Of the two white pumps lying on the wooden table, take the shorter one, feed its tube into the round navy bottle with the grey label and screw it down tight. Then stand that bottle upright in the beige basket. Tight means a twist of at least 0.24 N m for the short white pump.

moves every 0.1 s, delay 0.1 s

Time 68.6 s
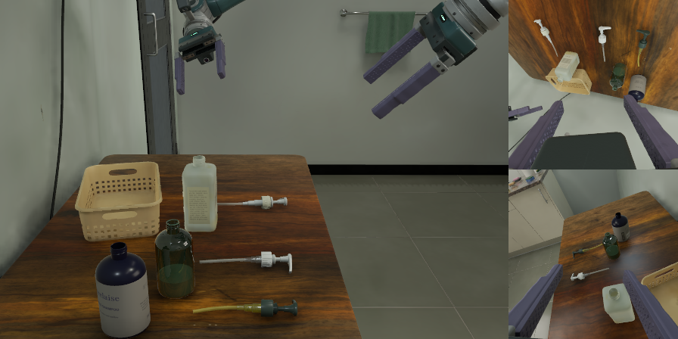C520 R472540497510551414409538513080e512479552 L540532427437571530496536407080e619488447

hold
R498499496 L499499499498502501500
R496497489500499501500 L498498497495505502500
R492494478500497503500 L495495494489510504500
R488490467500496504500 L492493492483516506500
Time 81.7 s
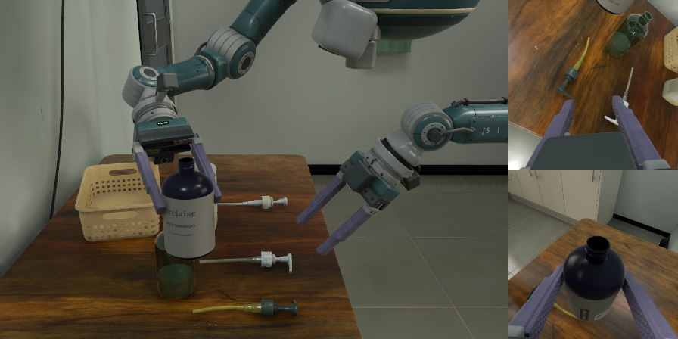C520 R479567407540553425412500452070e487525495 L519588424436577506459460582050e613532421

R532526514500489500500 L490524552473525501500
R524518510500492500500 L491519544478521501500
R516511505500495500500 L492514532483516500500
R508505502500497500500 L496509519489509500500
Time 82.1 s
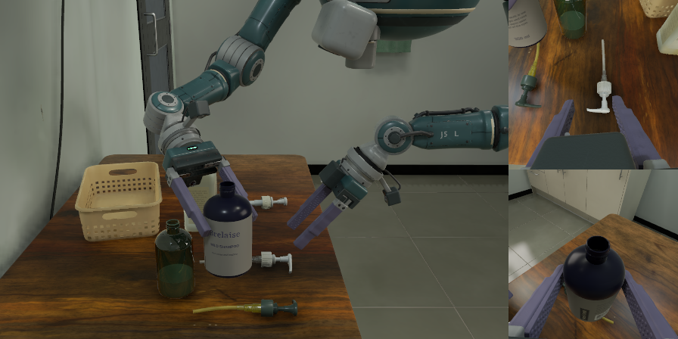C520 R491577412550553431419500441070e491529497 L515597444436577500491492599050e608538434

L498504509495504500500
R500500500 L500502503498502500500
hold
L500500500
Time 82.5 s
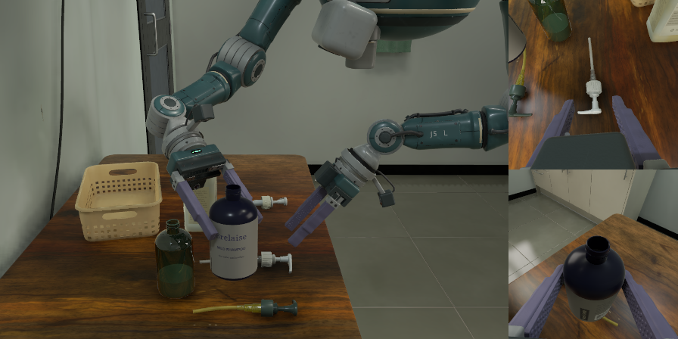C520 R492578413551553433421500439070e492529496 L514599448436576498497500600050e606539438

R500499500
hold
hold
L497503500
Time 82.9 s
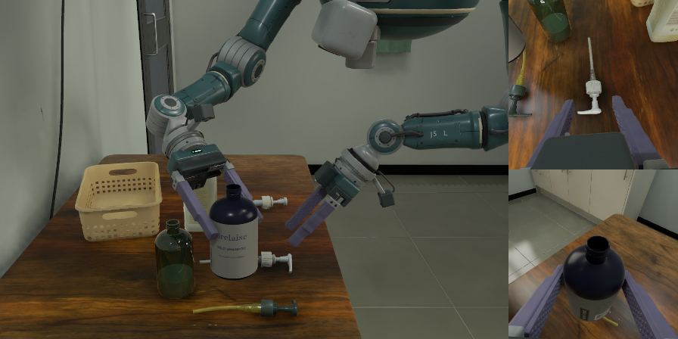C520 R492578413551553432420500439070e492529496 L514599448436576498497500600050e606539438

L493507500
L488513500
L485518500
L483521500
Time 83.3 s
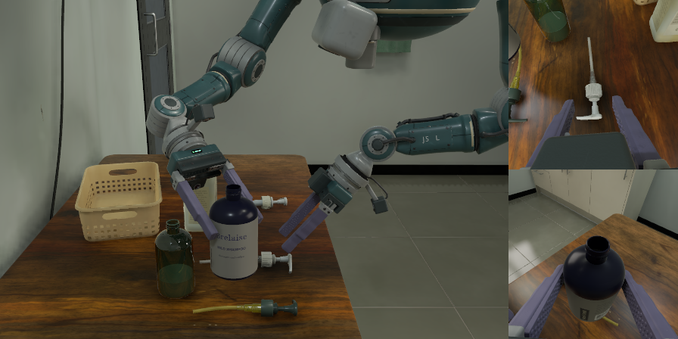C520 R492578413551553432420500439070e492529496 L511603448436576498497500600050e602539439

L482521499
L486517499
L490511499500500500460
L494507500500500500460
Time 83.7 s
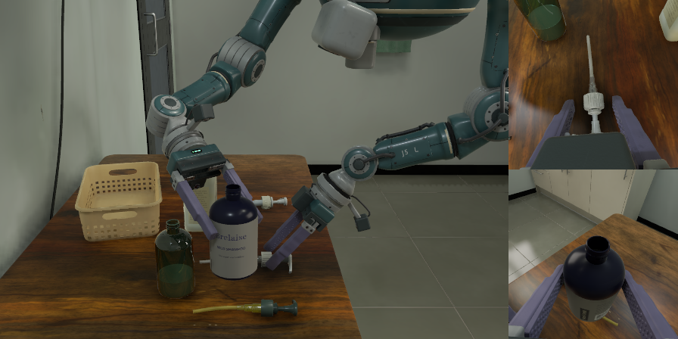C520 R492578413551553432420500439070e492529497 L504611448435576498497500600050e591540441

L497504500500500500460
L499501500500500500460
L500500499500500499463
hold
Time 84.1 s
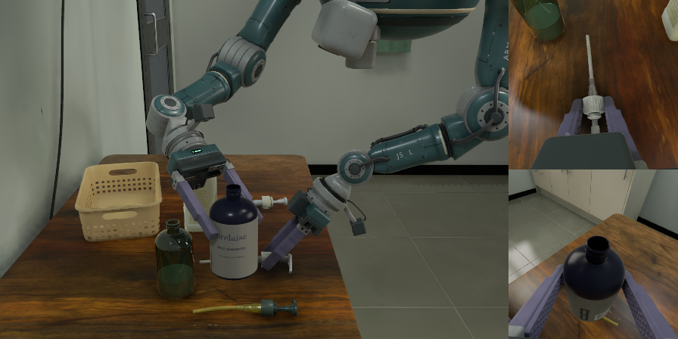C520 R492578413551553432420500439070e492529496 L503612448436576498497500600026e590540441

L500500500500500500500
hold
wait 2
L500499500
L500497500
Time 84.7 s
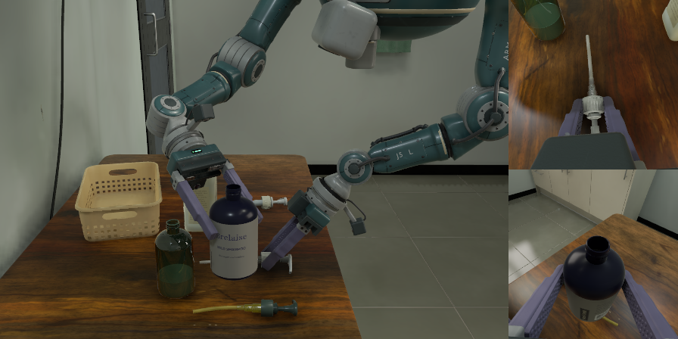C520 R492578413551553432420500439070e492529496 L503612448436577498497500600026e590540441

L502492499501499500500
L505485497
L512478491503497500500
L521473485506496500500
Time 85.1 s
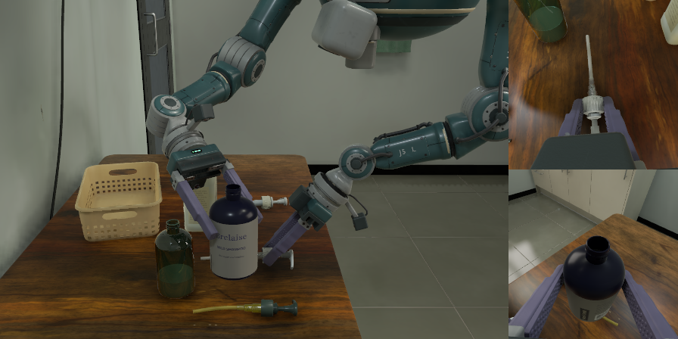C520 R492578413551553432420500439070e492529496 L504609447436577498496499600026e593540440

L532470478509494499500
L539468473510493499500
L542466470512491499500
L540464470515489499500
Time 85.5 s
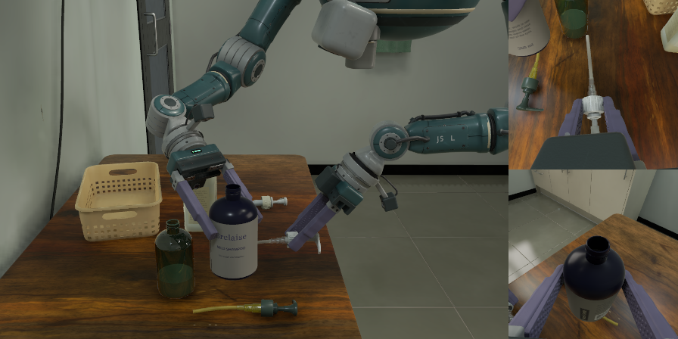C520 R492578413551553432420500439070e492529496 L516596439437577502488488599026e608537431

L532459472518487498500e533470464
L523454474520485497500
L511448476524481495500
L500443480528479494500
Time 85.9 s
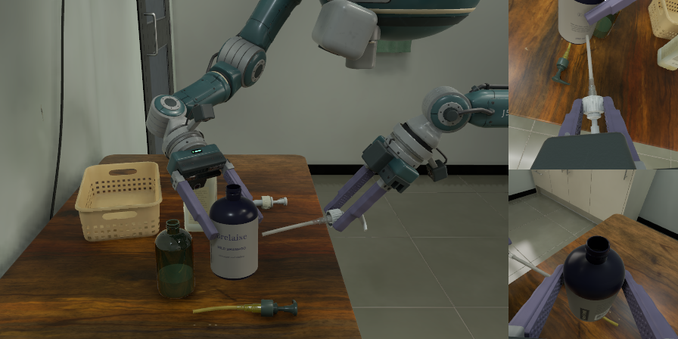C520 R492578413551553432420500439070e492529497 L530580427438578509470466589026e622525417

L489442484531477493500
L482444487531476491500
L475447489532475489500
L470452491532475488500
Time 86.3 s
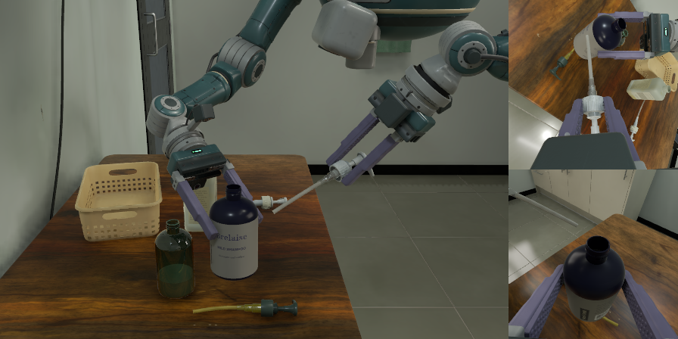C520 R492578413551553432420500439070e492529497 L528556420441578522441440554026e617521406

L467459493532476488500
L465464495532476486500
L463471496531476485500
L462477496530476483500
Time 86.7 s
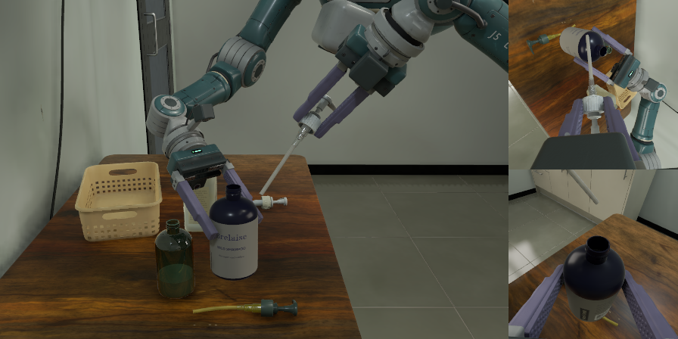C520 R492578413551553432420500439070e492529497 L515538417445575538419441500026e595521400

L462484496529477482500
L463489496528478482500
L467494497524480483500
L473498497520483485500
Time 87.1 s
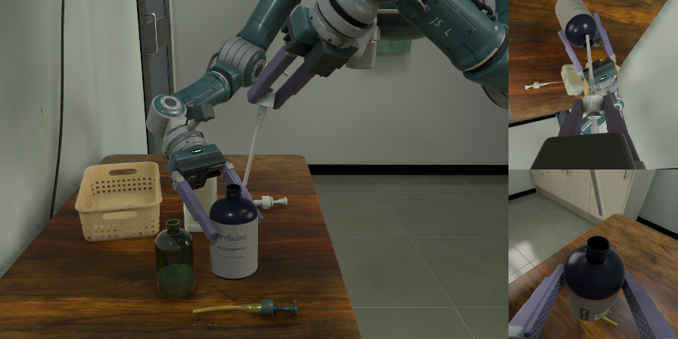C520 R492578413551553432420500439070e492529497 L497530416450568554416479449026e572515399

L481500497513488490500
L489501498508493495500
L495501499503497498500
hold
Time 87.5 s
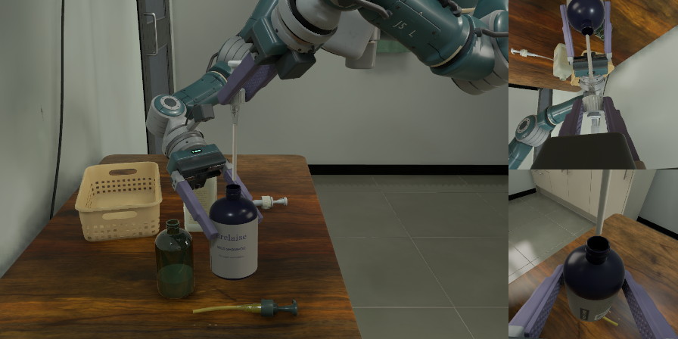C520 R492578413551553432420500439070e492529497 L491530415451565558423499436026e567513400

hold
hold
L500502499
L500505499
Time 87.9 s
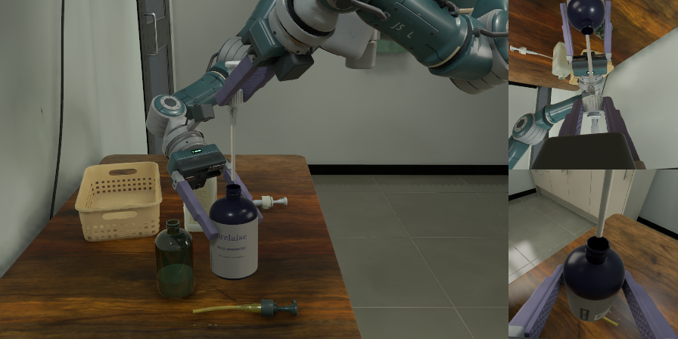C520 R492578413551553432420500439070e492529496 L490530415451564558423500436026e567513400

L500510499
L499515500
L499523500
L500529501
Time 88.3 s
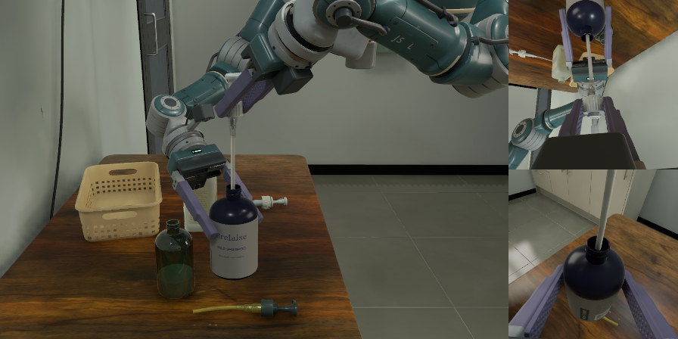C520 R492578413551553432420500439070e492529496 L490535415451564559423500436026e567514401

L501534501
L500535501
L500535501
L500533500
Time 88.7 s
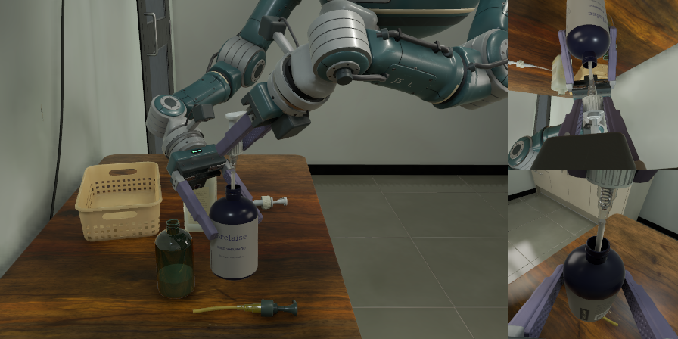C520 R492578413551553432420500439070e492529496 L490549415451564559423500436026e569518404

L500528500
L500522500
L500517500
L500514499
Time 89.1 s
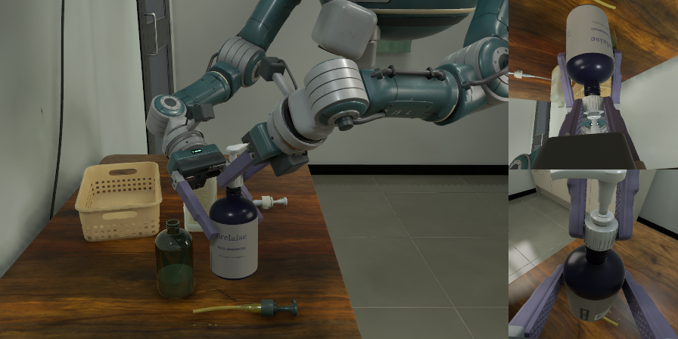C520 R492578413551553432420500439070e492529497 L490560415451564559423500436026e569521406

L500508499
L500505500500499500540
L500502500500499500540
L500501500500500500540
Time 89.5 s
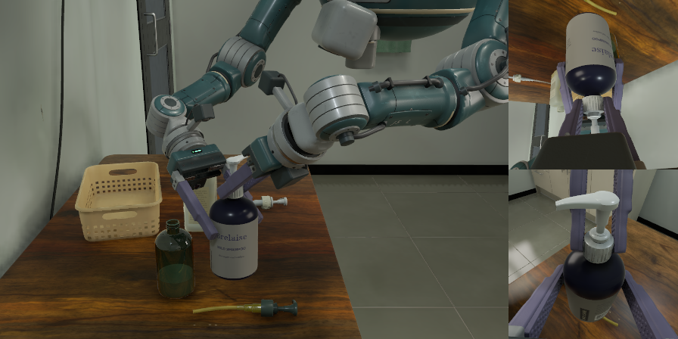C520 R492578413551553432421500439070e492529496 L490564415450564558424500435026e568521407

L500500499500500500540
L500499500500500500540
L500499500500500500539
L500500500
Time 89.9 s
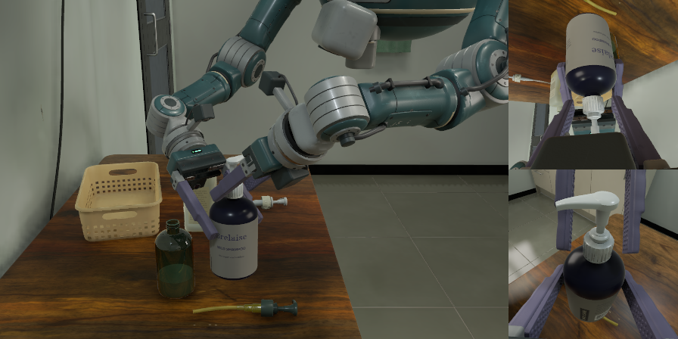C520 R492578413551553432420500439070e492529496 L490564415450564558424500435054e568522407

hold
hold
hold
hold
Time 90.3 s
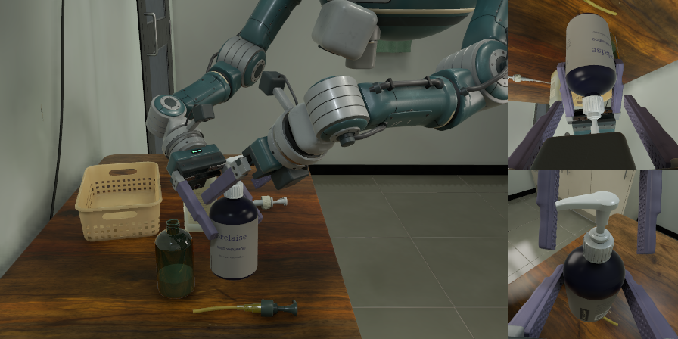C520 R492578413551553432420500439070e492529497 L490564415450564558424500435080e568522407

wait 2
L500500500499500499500
L500500500498501498500
L500501500493504494500
L500501500486508491500
L500501500479514487500
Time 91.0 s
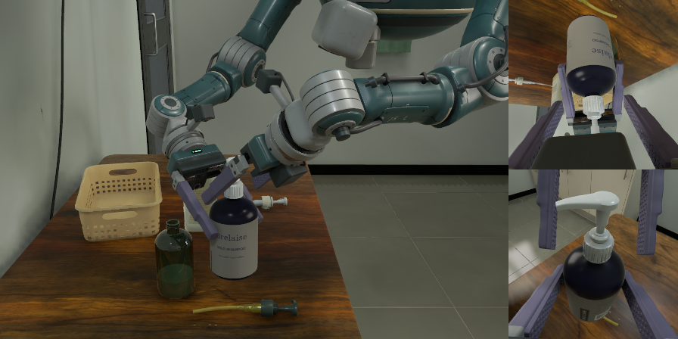C520 R492578413551553432420500439070e492529497 L490564415454569557422500437080e567520407

L501501500474520485500
L501501499471527487500
L502501498471533490500
L502500498473538494500
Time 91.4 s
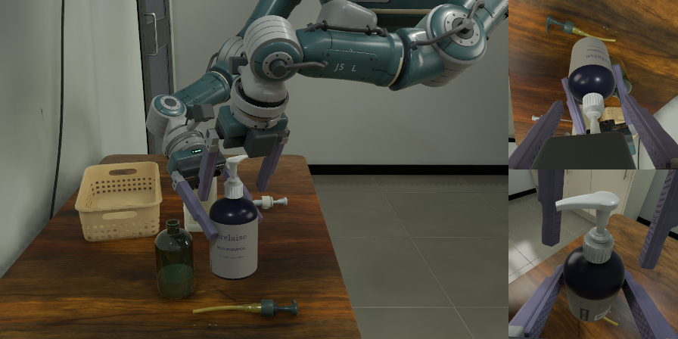C520 R492578413551553432420500439070e492529497 L490564415482591537408498462080e555510408

L501500499478540497500
L500500499483540500500
L500500499488537501460
L500500499492529501460
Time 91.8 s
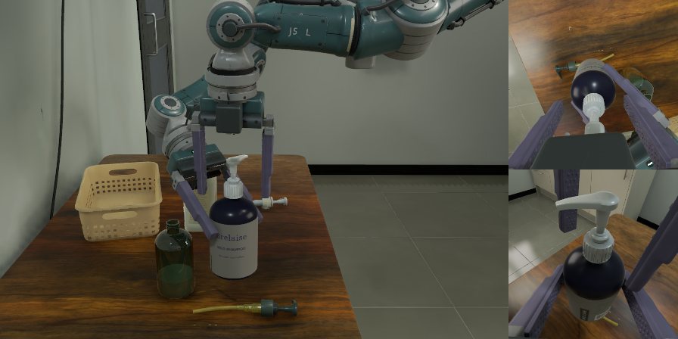C520 R492578413551553432420500439070e492529496 L491564415500600508402499518080e546504414

L500501500496521501460
L500501500498511501500
L500500500499505500460
L500500500500501500460
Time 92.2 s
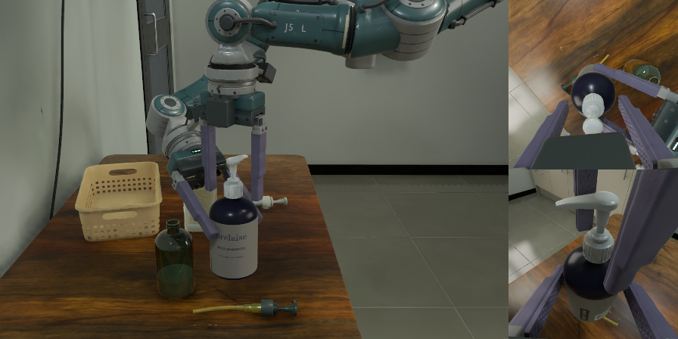C520 R492578413551553432420500439070e492529497 L491565414500600500413500549061e546504414

L500500500501500500460
L500500500500500500460
L499500500500500500466
hold
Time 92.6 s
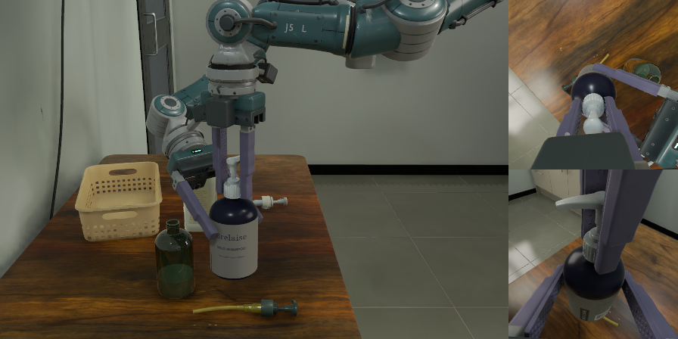C520 R492578413551553432420500439070e492529496 L491565414500600500413500550027e546504414

L500500500
hold
hold
L500500500500515500500
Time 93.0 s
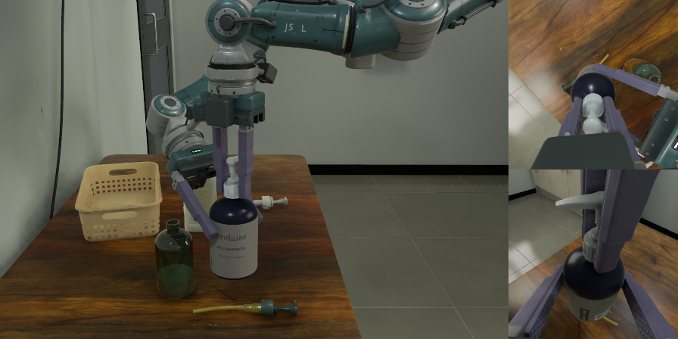C520 R492578413551553432420500439070e492529497 L491565414500600500413500550026e546504414

L500500500500532500500e500495496
L500501500500545500500
L500500500500552500500
L500500500500555500500
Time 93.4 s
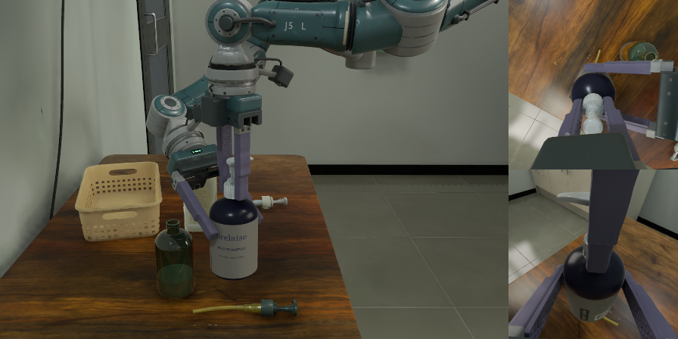C520 R492578413551553432420500439070e492529497 L491565414500600500446500584026e546503413

L500500500500555500500
L500500500500554500500
L500501500500555500500
L500501500500555500500
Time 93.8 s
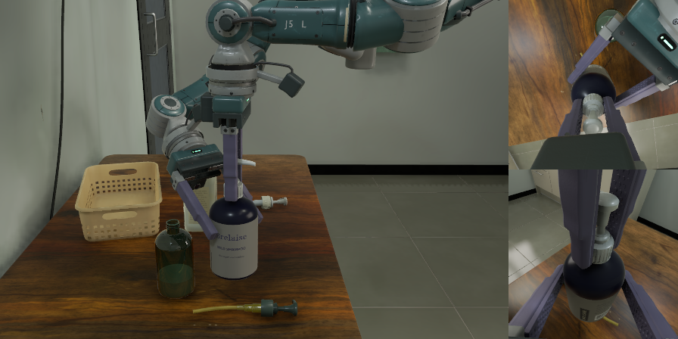C520 R492578413551553432420500439070e492529497 L491565414500600500523500597026e546502412

L500500500500556499500
L500500500500555499500
L500500501500555500500
L500501501500555500500e500493497
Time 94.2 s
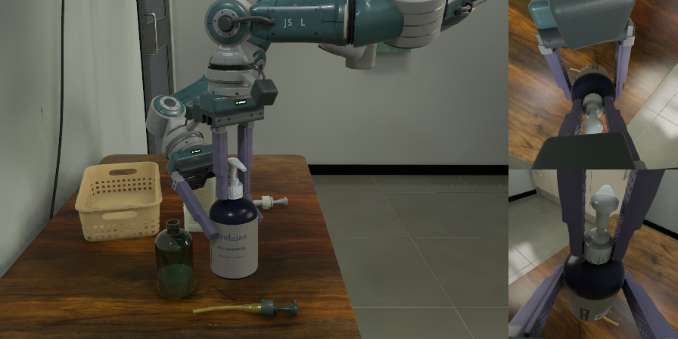C520 R492578413552553432420500440070e492529496 L491565414500600500586500552026e546501412

L500501500500556500500
L500500500500556499500
L500500500500555499500
L500501500500555500500
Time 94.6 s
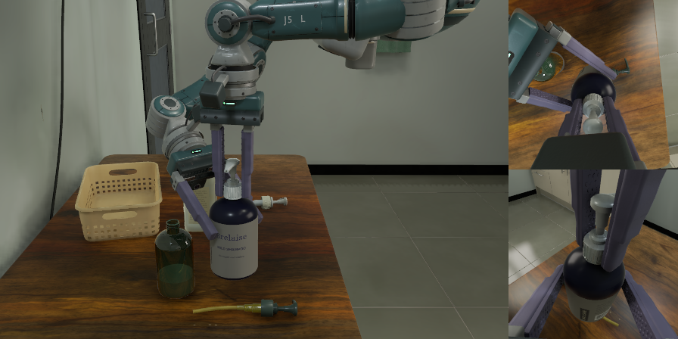C520 R492578413552552432420500440070e492529496 L491565414500600500597500474026e546498410

L501501500500555500500
L501501500499555500500
L500501500499555500500
L500501500500549499500
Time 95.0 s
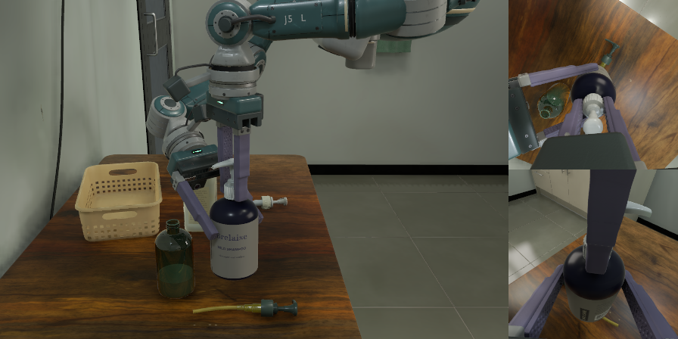C520 R492578413551552432420500439070e492529497 L491565414499600500549500413026e546498410

L500500500500540499540
L500500500499523500540
L500500500499509500540
L500500500500502500540
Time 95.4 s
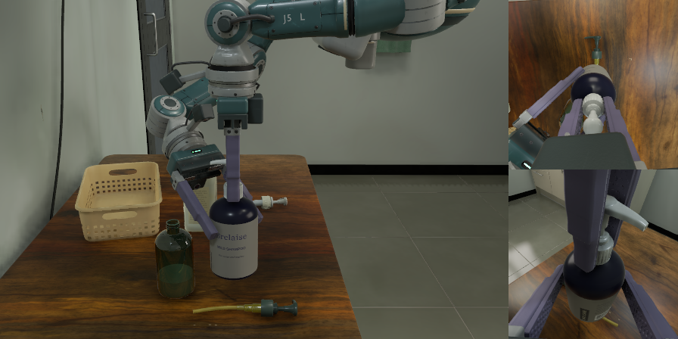C520 R492578413551552432420499439070e492529497 L491565414500600500504500400027e546497410

L500500500500500500540
L500500500500499500540
hold
hold
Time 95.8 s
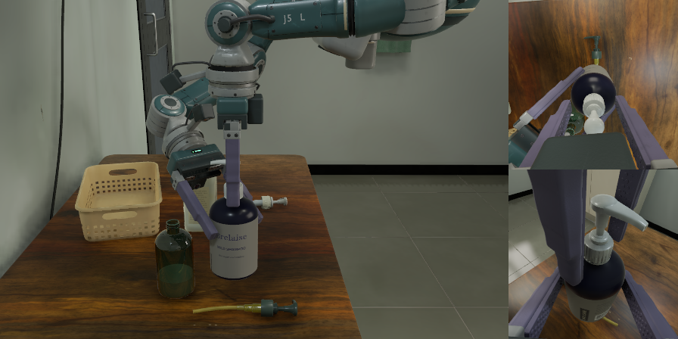C520 R492578413551553432420500439070e492529496 L491565414500600500504500400062e546497410

hold
hold
L500500500500498500500
L500500500500486500500
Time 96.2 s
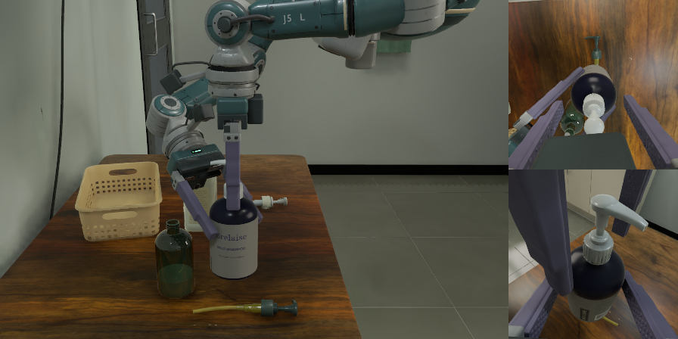C520 R492578413551553432420500439070e492529497 L491565415500600500504500400080e546497410

L500500500500471500500
L500500500500458500500
L500500500500450500500e500498499
L500500500500448500500
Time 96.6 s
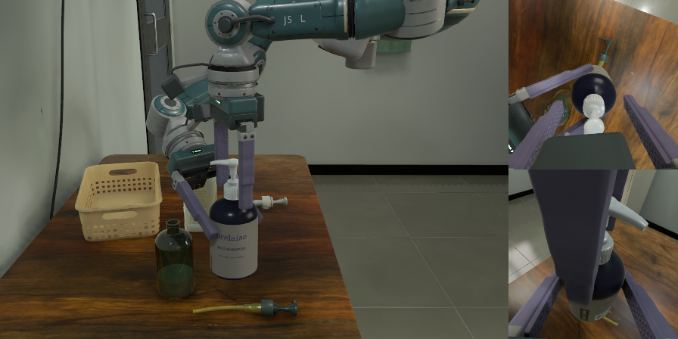C520 R492578413551553432420500439070e492529497 L491565415500600500556500417080e546498410

L500499499500447500500
L500500500500448500500
L500500500500447500500
L500500500500447500500
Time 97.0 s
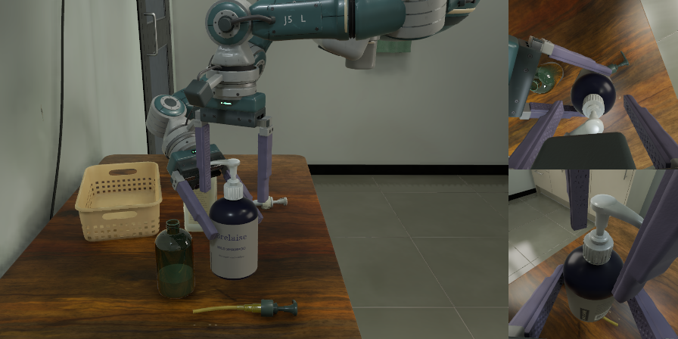C520 R492578413551553432420500439070e492529497 L491565414500600500595500470080e546498410

L500500500500448499500
L500500500500447499500
L500500500500447500500
L500500500500447500500
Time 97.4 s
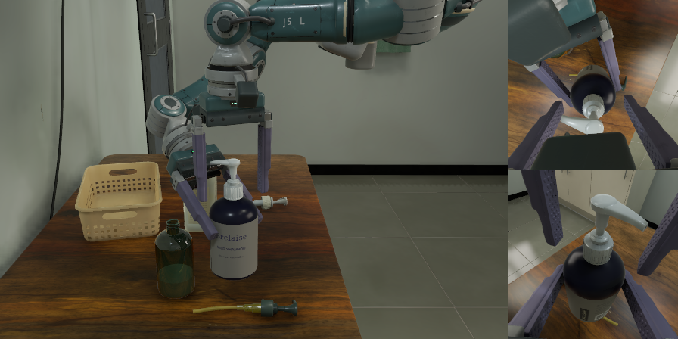C520 R492578413551553432420500439070e492529497 L491565415500600500590500544080e546500411

L500500500500447500500
L500500500500447500500e500501500
L500500500500447500500
L500500499500448500500
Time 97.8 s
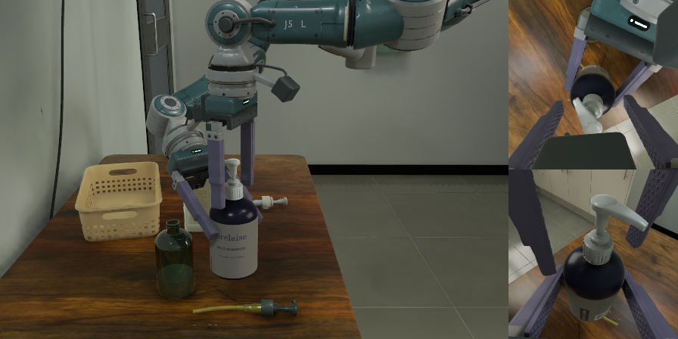C520 R492578413551553432420500439070e492529497 L491565414500600500534500594080e546501412

L500500500500447500500
L500500500500447500500
L500500501500447500500
L500500500500447500500
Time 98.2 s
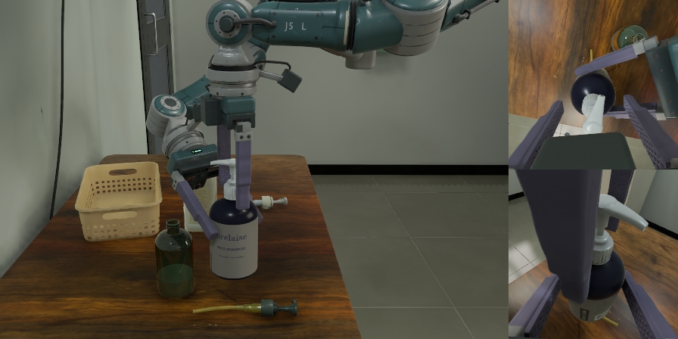C520 R492578413551553432420500439070e492529497 L491565414500600500451500587080e546503413

L500500500500446500500
L500500500500447500500e499501502
L500500500500448500500
L500500500500447500500
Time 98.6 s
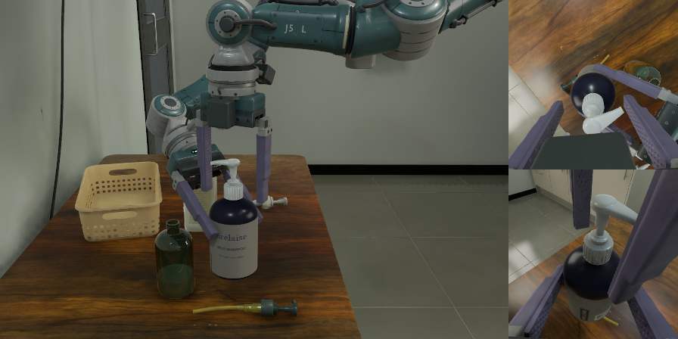C520 R492578413551553432420500439070e492529497 L491565415500600500407500538080e546504414

L500500500500447500500
L500500500500447500500
L500500500500449500500
L500500500500454500500
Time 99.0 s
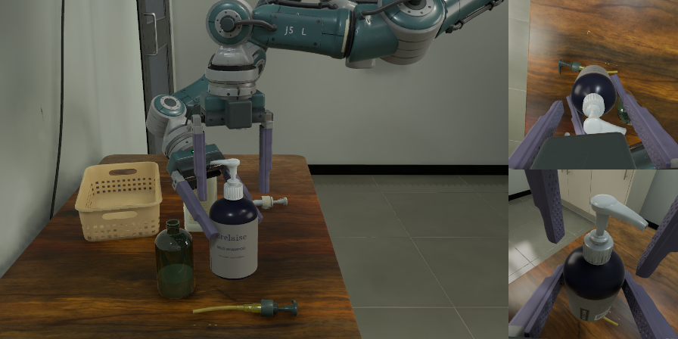C520 R492578413551553432420500439070e492529496 L491565414500600500411500454080e546506416

L500500500500462500500
L500501500500477500500
hold
hold
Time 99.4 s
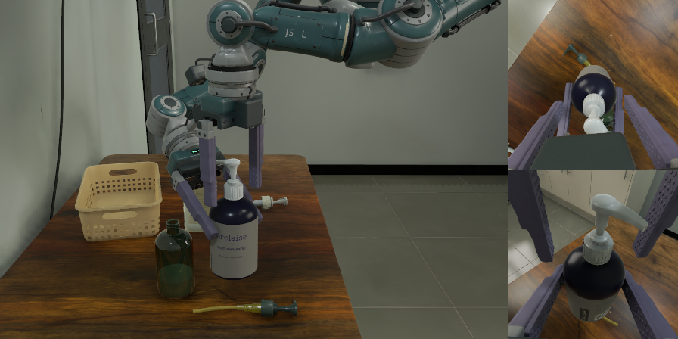C520 R492578413551553432420500439070e492529496 L491565414500600500433500426080e546507417

L500499500500500500460
L500499500500500500460
L500500500500500500460
hold
